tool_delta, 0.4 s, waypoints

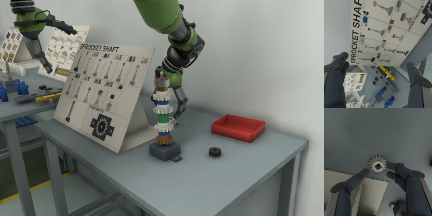R 12 305 870, 0 100 0, 89 0 -46, 38, tips 0 -28 146, 12 27 147, -12 27 146. L -323 87 880, 34 72 60, -35 69 -63, 126, tips 0 75 145, 12 -74 147, -12 -74 147. Base. Camera 350, -1 32 95, 100 4 0

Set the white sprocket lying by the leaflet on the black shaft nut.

R503499523500500510499t500500500i500500500m500501500 L500500500 B500500500
